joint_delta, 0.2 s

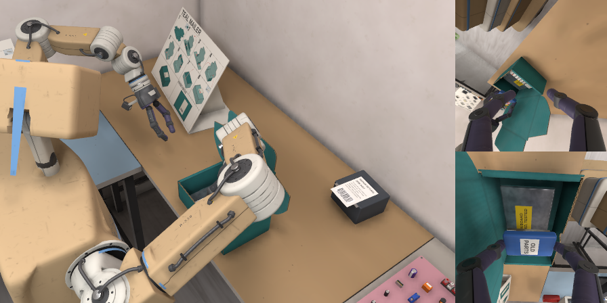R joints 121 5 -117 85 -48 32 -1, 432 -20 127, 0 30 -95, -100 0 0, 79, tips 0 -51 146, 0 45 146. L joints 124 66 -114 117 -49 27 24, 394 235 165, 17 -62 -77, 67 64 -37, 53, tips 0 35 146, 0 -34 146. Torso joints 419. Base. Camera -34 -668 1019, 43 59 -68, 83 -56 3

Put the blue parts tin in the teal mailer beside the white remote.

R499498499497500501499485t500520499i500470495 L501500501501500500502499t500500500i500500500 B500500500
